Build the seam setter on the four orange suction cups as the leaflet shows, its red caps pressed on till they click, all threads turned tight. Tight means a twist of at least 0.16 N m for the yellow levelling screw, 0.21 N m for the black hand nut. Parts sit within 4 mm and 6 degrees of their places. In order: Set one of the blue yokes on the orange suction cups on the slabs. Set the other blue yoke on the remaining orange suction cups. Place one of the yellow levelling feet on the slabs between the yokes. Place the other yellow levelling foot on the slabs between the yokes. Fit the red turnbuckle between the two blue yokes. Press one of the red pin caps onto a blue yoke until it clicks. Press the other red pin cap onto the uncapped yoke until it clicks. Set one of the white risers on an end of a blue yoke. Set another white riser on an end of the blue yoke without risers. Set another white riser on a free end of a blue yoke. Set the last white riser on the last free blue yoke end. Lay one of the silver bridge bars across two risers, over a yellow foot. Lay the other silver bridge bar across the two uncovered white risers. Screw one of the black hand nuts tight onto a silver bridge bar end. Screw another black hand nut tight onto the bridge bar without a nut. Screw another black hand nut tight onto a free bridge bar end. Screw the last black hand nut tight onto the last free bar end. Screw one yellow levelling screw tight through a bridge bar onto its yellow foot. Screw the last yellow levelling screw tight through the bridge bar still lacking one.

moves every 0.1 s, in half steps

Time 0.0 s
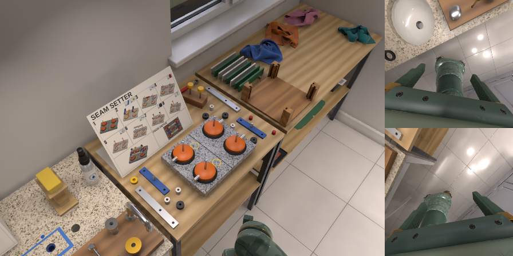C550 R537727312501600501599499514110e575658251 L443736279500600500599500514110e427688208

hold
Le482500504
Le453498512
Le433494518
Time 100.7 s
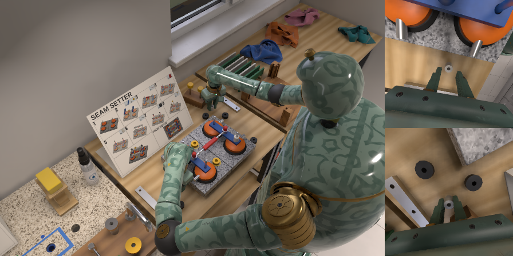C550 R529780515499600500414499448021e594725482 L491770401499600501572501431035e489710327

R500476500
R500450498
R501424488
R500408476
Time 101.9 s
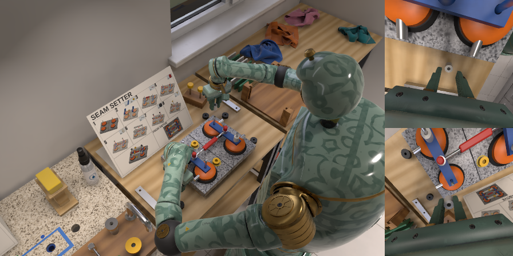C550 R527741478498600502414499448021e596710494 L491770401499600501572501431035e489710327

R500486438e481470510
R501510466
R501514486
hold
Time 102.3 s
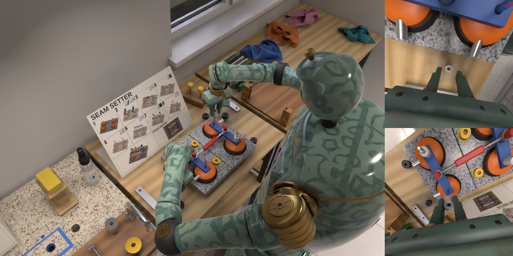C550 R527742471499600501414499448021e593707495 L491770401499600501572501431035e489710327

hold
hold
hold
R502506500
R504514500
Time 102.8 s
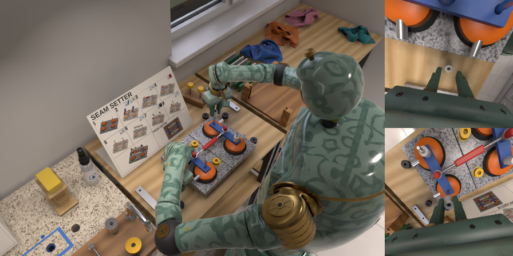C550 R527743472499600501414499449021e594708495 L491770401499600501572501431035e489710327

R502516500
R502514500
hold
R500502498
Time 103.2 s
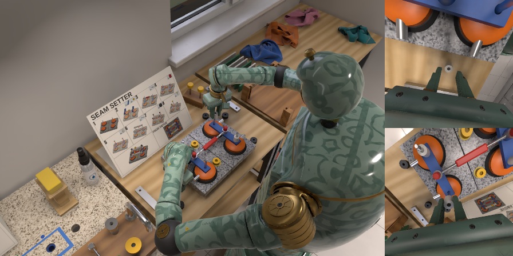C550 R528746472499600501414499448021e595710494 L491770401499600501572501431035e489710327

hold
hold
R502506500
R502514500
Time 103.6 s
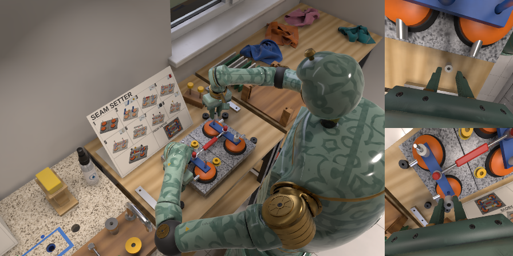C550 R528747472499600501414499448021e595710493 L491770401499600501572501431035e489710327

R500516500
R500514498
hold
R502502500
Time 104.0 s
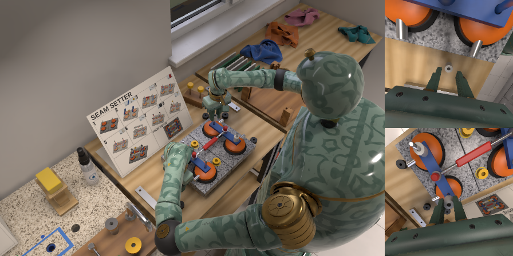C550 R528749471499600501414499448021e595712492 L491770401499600501572501431035e489710327

hold
hold
R500512500
R500524500
R500532500
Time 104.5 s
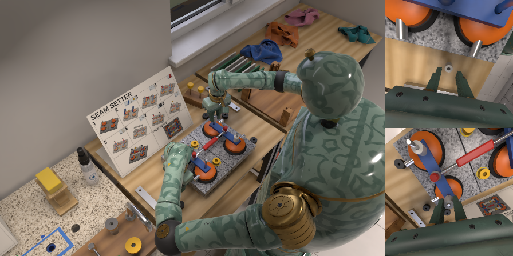C550 R528752471499600501414500448021e596714491 L491770401499600501572501431035e489710327

R500532500
R500524498e505522486
R500514498500500500511
hold
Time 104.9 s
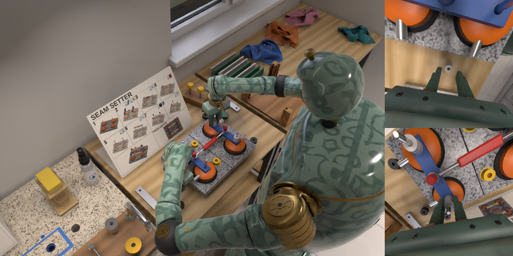C550 R528758471499600501414500448025e597718488 L491770401499600501572501431035e489710327

hold
hold
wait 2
R502476500 L500514500
R502450504 L498530500500502500500
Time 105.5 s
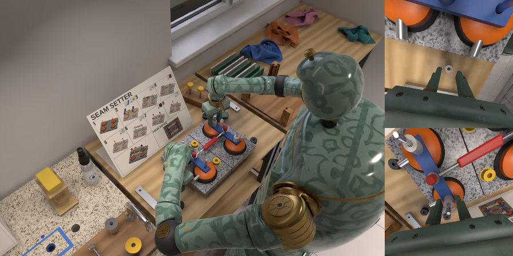C550 R527756471499600501414499448032e596717489 L491772401499600501572501431035e490711328

R504428518 L500538498
R505422536500498500500 L500540500
R508452566500494500500e514468523 L500532500
R512492589498490500508e527500508 L500518500500500500482
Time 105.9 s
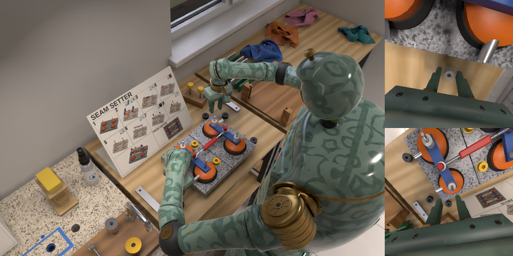C550 R528742479499600501416499447032e597708496 L491780401499600501572501430035e492715328

R515516601500490498500e528514499
R516526603500490500500
R513530601500490500500
R515530601502490500500
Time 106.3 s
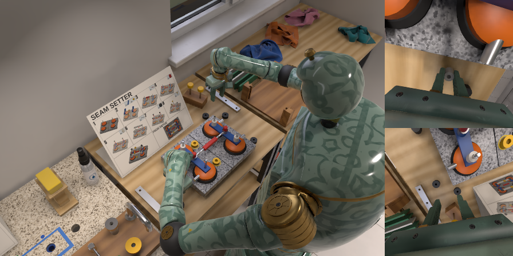C550 R532747502499600499420499440040e602711495 L491781401500600501572501430020e493715328

R515528601502490502500
R513530601502490502500
R513532601502490500500
R513536597504492500500
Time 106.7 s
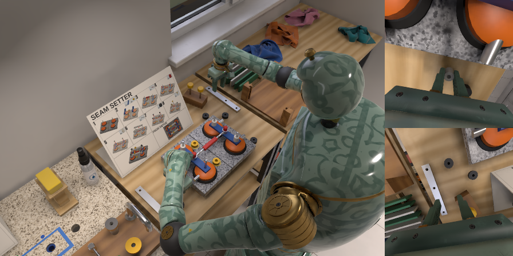C550 R535753521499600499424499435040e600712494 L491781401500600501572501430020e493715328

R512552581504494502500
R510566561502494502500
R505562536
R503548514504498500500
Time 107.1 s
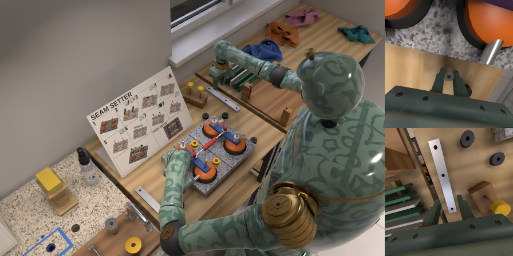C550 R537766537499600499427499431040e594711493 L491781401500600501572501430020e493715328

R502526504
R500508500
hold
hold
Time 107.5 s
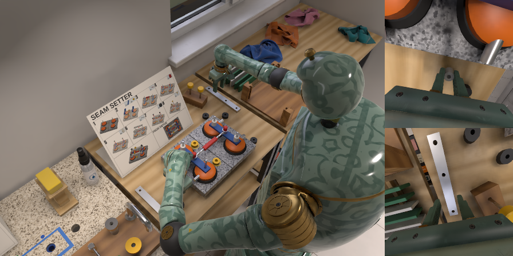C550 R537769538500600500428500431040e594712492 L491781401500600501572501430020e493715328

L502480500
L502456500
L502432500
L502414500
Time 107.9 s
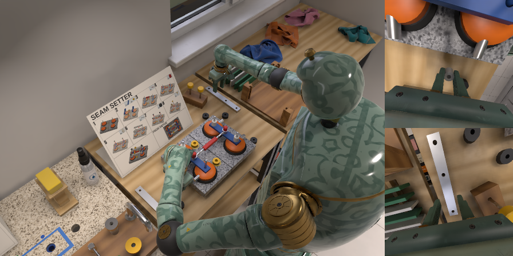C550 R537769538500600501428500431040e594712492 L491772401499600501572501430020e490711327

L511408505500502500500
L523410514500506500500
L542420524498512500500
L557432533498516498500
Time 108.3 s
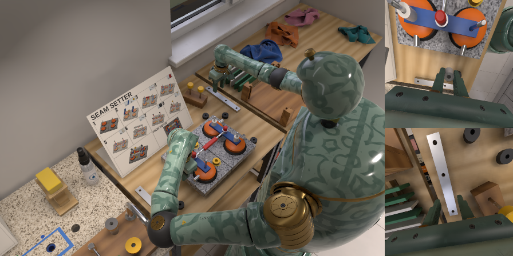C550 R537769538500600501428500431040e594712492 L496753404499600502568502427020e485700331

L568446540500520498500
L574454541500520500500
L574460541500520500500
L568468540500520500500e512486561
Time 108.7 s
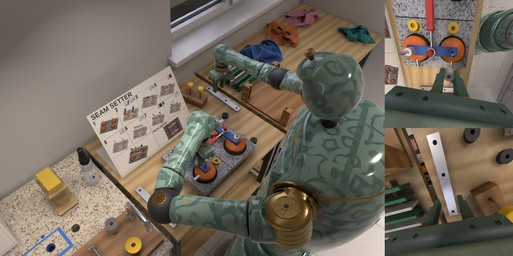C550 R537769538500600501428500431040e594712492 L511742413499600501557502418020e485693344

L545494526500514500500
L521514512
L506514503
hold
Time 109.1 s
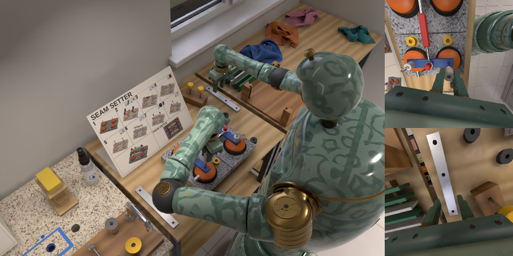C550 R537769538500600501428500431040e594712492 L518743416499600501552501414020e487695350

hold
hold
hold
L500506498
L500512498
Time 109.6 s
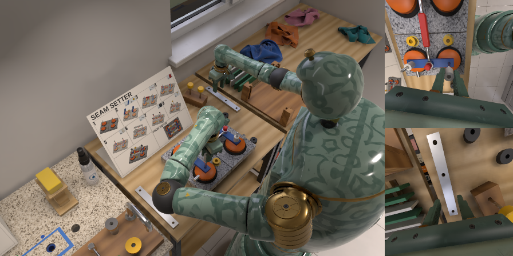C550 R537769538500600501428500431040e594712492 L517744416499600501552501414020e487695350

L500514498
L500512500
L502506500
hold
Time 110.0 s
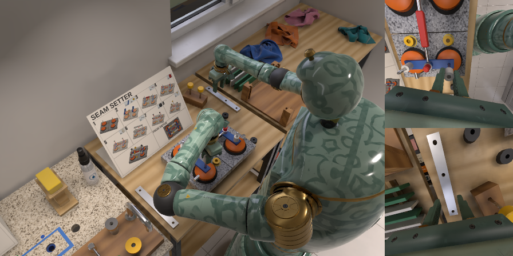C550 R537769538500600501428500431040e594712492 L517746416499600501552501414020e488697349

hold
hold
L500506498
L500514498
L500516500
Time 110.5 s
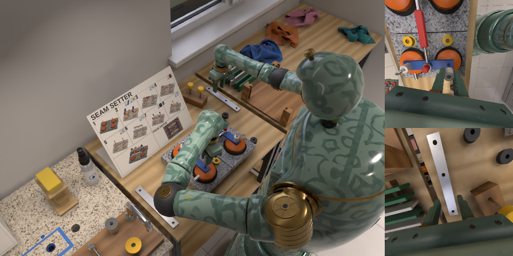C550 R537769538500600501428500431040e594712492 L517748416499600501552501414020e488698349

L500514500
L502510500
hold
hold
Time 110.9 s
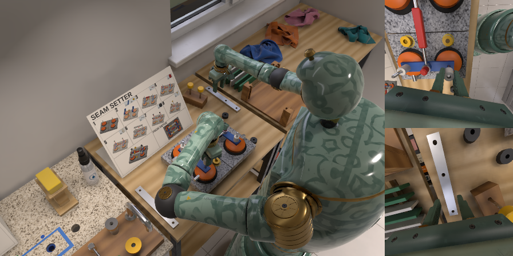C550 R537769538500600501428500431040e594712492 L518750416499600501552501414020e489700349

hold
L500510498
L500524500
L500532500
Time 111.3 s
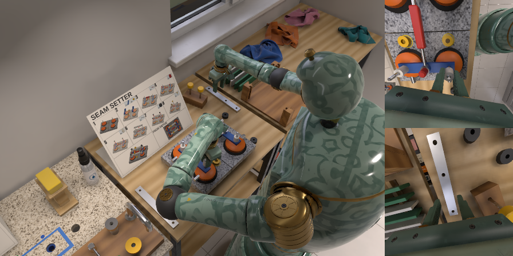C550 R537769538500600501428500431040e594712492 L517753417499600501552501414020e489702349

L502532500
L502524498
L502514498500500500512
L500506500
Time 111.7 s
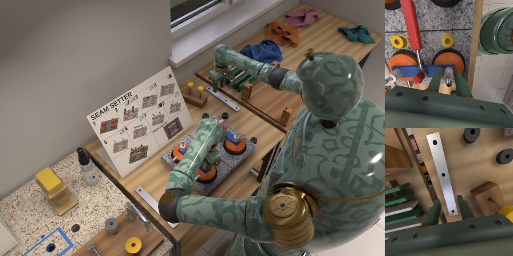C550 R537769538500600501428500431040e594712492 L517758416499600501552501414032e491705348

hold
hold
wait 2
R504516498 L502474498
R506534497 L498452496500496500500e488472501
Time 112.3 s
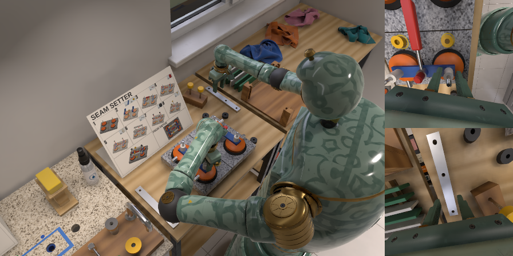C550 R537771538500600501428500431040e594713492 L518756416499600501552501414032e490704348

R504548498 L476454480500470500500e480468480
R502550498 L456472460500444500508e473472452
R500536498 L443498447500428498500
R500520500502500502477 L438518443500422498500
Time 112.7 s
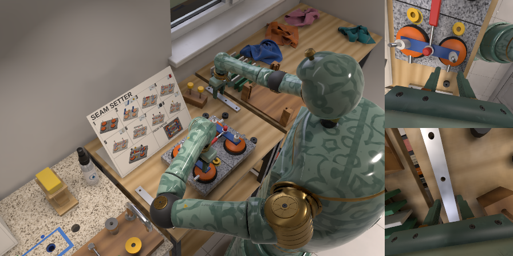C550 R538781537500600500428500431040e592714490 L509750409500600501579501438040e486699339

L438528443500420500500
R502502500500500500500 L438528443500420500500
L438528443500420500500
L438530443498420500500e502506436
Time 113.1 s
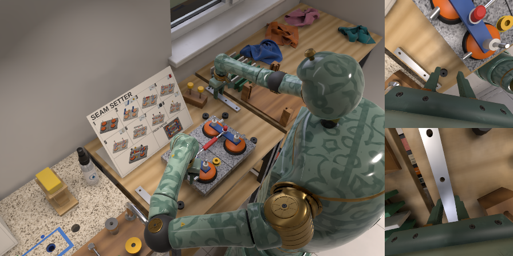C550 R538782537499600501428500431028e592714490 L495757397499600502600501495040e484698324

L438530443498420498500
L438528443500420500500
L439530445500422500500
L443532449500428500500
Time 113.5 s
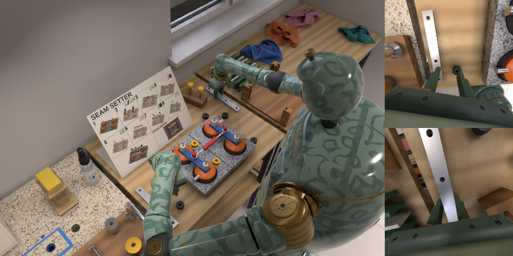C550 R538782537499600501428500431028e592714490 L481763385500600501585499553040e485699312

L460536464500450500500
L482534482500476500500
L495520494500492500500
L500506500500498502500
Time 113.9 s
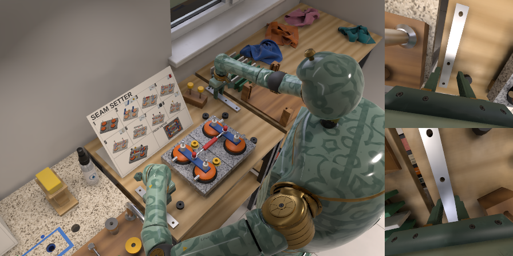C550 R538782537499600501428500431028e592714490 L476770379500600501569499572040e487701308

hold
hold
R500476500
R500448500
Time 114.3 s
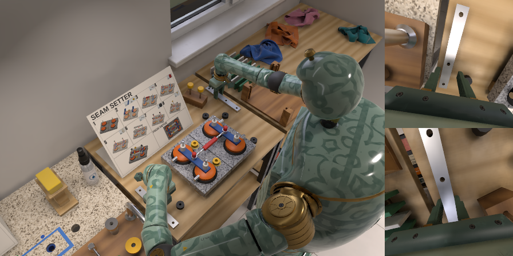C550 R538780537499600501428500431028e593714490 L476770380499600501569500572040e487701308

R500418500
R502396498
R500386496
R497390492498504500500
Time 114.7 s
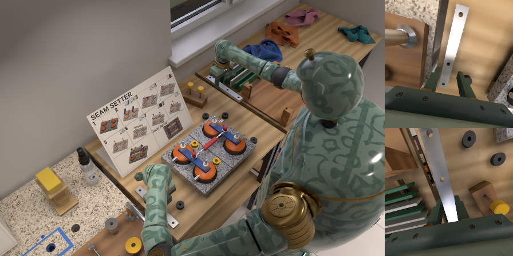C550 R538760537499600501428500431028e597711494 L476770380499600501569500572040e487701308

R491404471498518500500
R487422445498530498500
R483450429498538498500
R479476424498542500500
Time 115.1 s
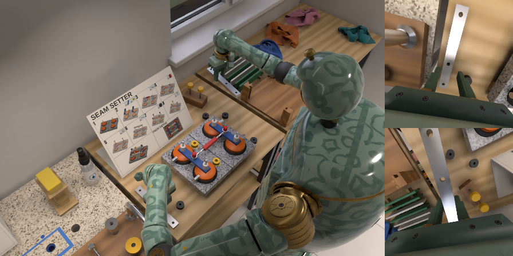C550 R535744527499600501415500447028e599707496 L476770380499600501569500572040e487701308

R480490419498544500500 L500498500
R480492419498546498500
R480494419498546498500e494498499
R478492420498544500500
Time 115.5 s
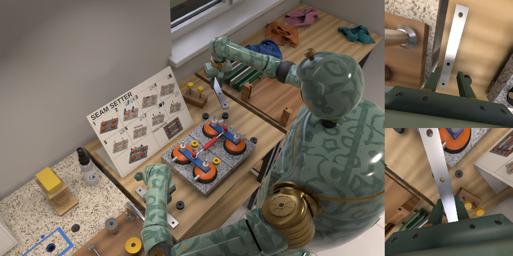C550 R530742510499600502402500478028e599707497 L476770380499600501569500572040e487701308

R478492418498544500500
R480492419498544500500
R480494419498544500500
R478492418498546500500
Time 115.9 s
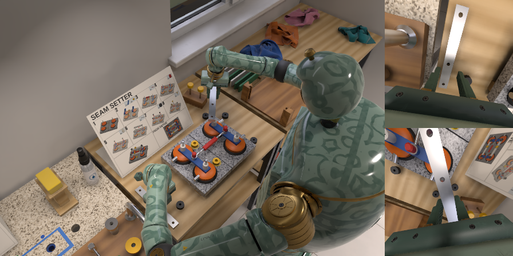C550 R525741493499600501401499512028e596705497 L476770380499600501569500572040e487701308

R478492420498544500500
R481492421498544500500e465494491
R481492421498544500500
R481492421498544500500
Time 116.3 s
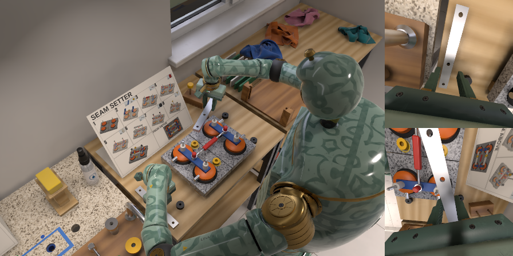C550 R521740476499600501410499544028e589703495 L476770380499600501569500572040e487701308

R481494421498544500500
R481500427498540500500
R487512451498528500500
R494522474498514500500
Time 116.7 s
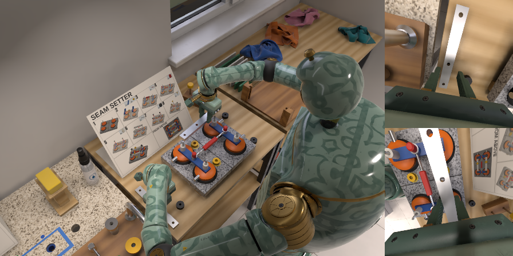C550 R517741461499600501426499567028e581701492 L476770380499600501569500572040e487701308

R499518490500506500500
hold
hold
hold
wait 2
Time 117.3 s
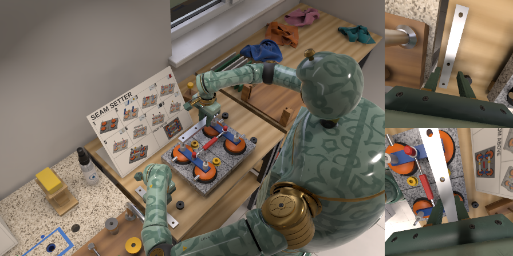C550 R516744460499600501428499569028e580703491 L476770380499600501569500572040e487701308

R500504500
R500512500
R500512498e503518492
R500510500e503516492
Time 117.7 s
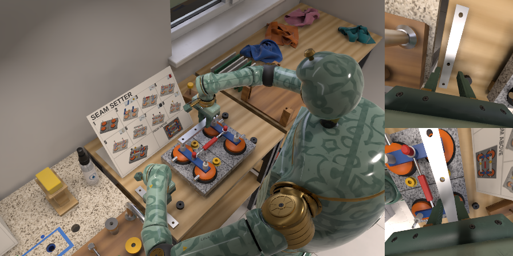C550 R516746460500600501428499569028e581705490 L476770380499600501569500572040e487701308

hold
hold
hold
R502506498
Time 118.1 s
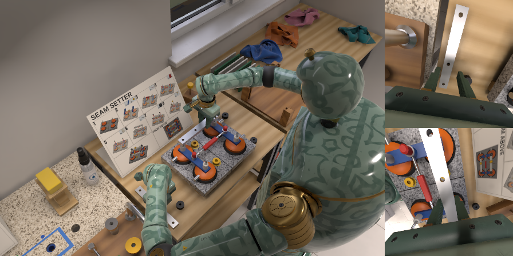C550 R516747460499600501428499569028e581706490 L476770380499600501569500572040e487701308

R502512498
R500516500
R500514500
R500510500
